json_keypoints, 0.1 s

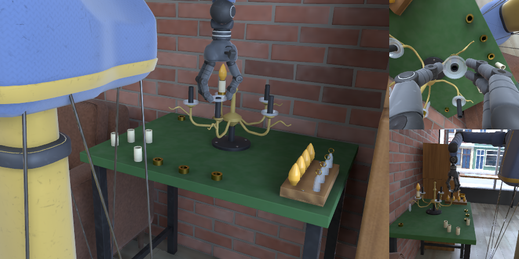R 554 -125 228, -1 0 -100, -79 61 1, 49, tips 0 -36 177, 15 35 178, -15 36 178. Base. Camera -544 -728 520, 80 51 -32, 54 -84 2
{"arm": {"points": [554.7, -124.6, 347.9, 581.3, -145.7, 227.7, 526.3, -103.6, 228.1], "thumb": [0.0, -36.2, 176.5], "index": [15.2, 34.7, 178.0], "middle": [-15.2, 36.4, 178.1]}, "base": [0.0, 0.0, 0.000]}

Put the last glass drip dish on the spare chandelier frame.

{"arm": {"points": [554.7, -124.9, 322.5, 575.8, -141.6, 202.3, 532.3, -108.3, 202.6], "thumb": [0.0, -28.1, 175.0], "index": [15.2, 29.6, 177.3], "middle": [-15.2, 29.7, 177.1]}, "base": [-0.2, 0.2, 0.000]}
